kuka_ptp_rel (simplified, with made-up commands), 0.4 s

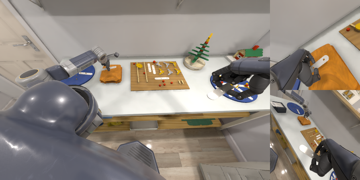R joints 49 99 -49 104 110 -89 5, 393 -107 351, 0 0 -100, 50 87 0, 10, tips 17 29 107, 18 63 108, 6 45 64, -10 42 58, -22 42 53. L joints 84 81 -93 85 53 -62 54, 488 544 85, 0 0 -100, -73 -69 0, 9, tips 18 -30 107, 18 -63 108, 6 -45 64, -10 -42 58, -22 -41 53. Torso joints 582. Base. Head 32 53. Camera 96 40 585, 51 32 -80, 53 -85 0

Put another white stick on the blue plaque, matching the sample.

R: PTP_REL {A1 0.00, A2 -0.07, A3 -0.07, A4 0.05, A5 -0.07, A6 0.05, A7 -0.01}
R: GRIP(0.0)
L: PTP_REL {A1 3.94, A2 -0.48, A3 0.44, A4 -7.93, A5 -1.51, A6 -1.30, A7 3.99}
L: GRIP(0.0)
